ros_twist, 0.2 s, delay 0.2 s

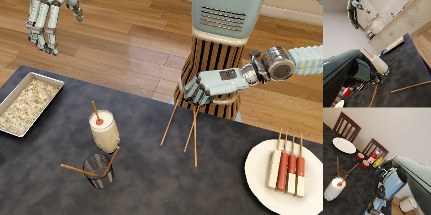R 497 -337 374, 0 0 -100, 100 0 0, 108, tips 16 23 126, 25 155 127, 7 155 127, -11 156 122, -28 156 103. L 439 -4 167, 14 -19 -97, -36 90 -22, 0, tips 19 -80 126, 17 -97 127, 7 -70 80, -10 -63 61, -22 -62 53. Camera 947 61 804, -57 -19 -80, -32 95 0

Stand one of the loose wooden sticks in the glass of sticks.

right_twist: {linear: {x: 0.000, y: 0.000, z: 0.000}, angular: {x: 0.00, y: 0.00, z: 0.00}}
right_gripper: {position: 0.108}
right_thumb: {thumb_x: 0.000, thumb_y: 0.000, thumb_z: 0.000}
right_index: {index_x: 0.000, index_y: 0.000, index_z: 0.000}
right_middle: {middle_x: 0.000, middle_y: 0.000, middle_z: 0.000}
right_ring: {ring_x: 0.000, ring_y: 0.000, ring_z: 0.000}
right_little: {little_x: 0.000, little_y: 0.000, little_z: 0.000}
left_twist: {linear: {x: 0.103, y: -0.140, z: 0.150}, angular: {x: -0.34, y: 0.56, z: 0.39}}
left_gripper: {position: 0.000}
left_thumb: {thumb_x: 0.000, thumb_y: 0.000, thumb_z: 0.000}
left_index: {index_x: 0.000, index_y: 0.000, index_z: 0.000}
left_middle: {middle_x: 0.000, middle_y: 0.000, middle_z: 0.000}
left_ring: {ring_x: 0.000, ring_y: 0.000, ring_z: 0.000}
left_little: {little_x: 0.000, little_y: 0.000, little_z: 0.000}
